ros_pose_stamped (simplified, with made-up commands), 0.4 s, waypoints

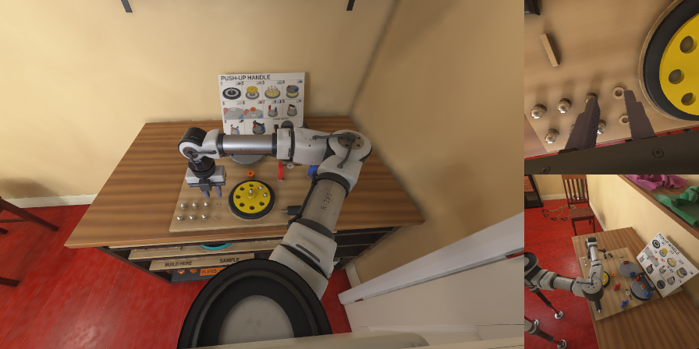R 613 139 69, 0 0 -100, -1 -100 0, 30. Base. Head -4 49. Camera 248 -6 575, 66 -5 -75, -7 -100 0
pose: {position: {x: 0.6134, y: 0.1394, z: 0.0689}, orientation: {x: 1.000, y: -0.003, z: 0.000, w: 0.002}}
gripper: {position: 0.0305}
base: {forward: 0.0000, left: 0.0000, turn_left: 0.000}
head: {pan: -0.071, tilt: 0.848}

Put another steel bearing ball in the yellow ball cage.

pose: {position: {x: 0.6050, y: 0.1738, z: 0.0575}, orientation: {x: 1.000, y: -0.003, z: 0.000, w: -0.001}}
base: {forward: 0.0001, left: 0.0000, turn_left: 0.000}
